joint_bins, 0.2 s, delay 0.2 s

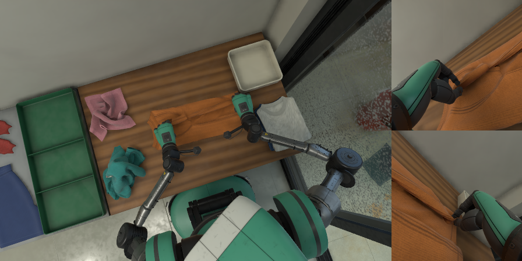R joints 46 62 -64 120 -7 -58 75, 553 -222 27, 46 -13 -88, 89 7 45, 0, tips 6 39 124, 17 49 125, 6 45 63, -10 43 56, -22 41 51. L joints 22 30 -40 122 -14 -69 52, 522 96 33, 40 -1 -92, -92 0 -40, 0, tips 16 -39 122, 17 -55 124, 7 -45 63, -10 -43 56, -22 -42 51. Torso joints 205. Base. Camera 290 47 1164, 16 -5 -99, -30 -95 0

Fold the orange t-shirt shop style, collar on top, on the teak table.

127 129 128 130 128 127 128 25 128 117 129 126 141 130 128 128 131 128 128 133 128 127 132 127 129 128 130 128 127 128 30 128 136 129 127 121 129 128 129 132 128 129 133 129 130 132 128 128 128 128
